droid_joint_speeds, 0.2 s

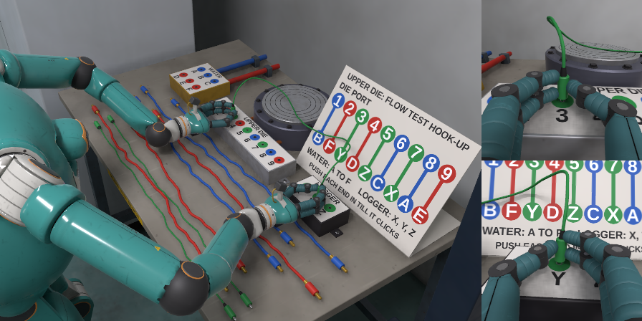R joints 47 63 -64 95 135 46 26, 644 -317 936, 100 3 -1, 3 -100 9, 5, tips 0 -13 144, 12 10 146, -12 10 146. L joints 65 37 -80 92 150 73 17, 642 97 933, 100 1 -3, 1 -100 -2, 7, tips 0 14 144, 12 -11 146, -12 -10 145. Torso joints 478. Base. Camera -18 -1030 1830, 40 65 -64, 85 -53 0

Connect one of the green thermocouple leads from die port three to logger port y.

[-0.01, -0.03, 0.00, -0.05, -0.05, 0.00, 0.01, 1.00, 0.000, 0.010, -0.008, 0.000, -0.015, -0.005, 0.000, -0.008, -0.005, -0.01, -0.03, 0.00, -0.07, -0.03, -0.03, 0.02, 1.00, 0.000, 0.000, 0.000, 0.000, 0.000, 0.000, 0.000, 0.000, 0.000, -0.002, 0.000, 0.000, 0.00]
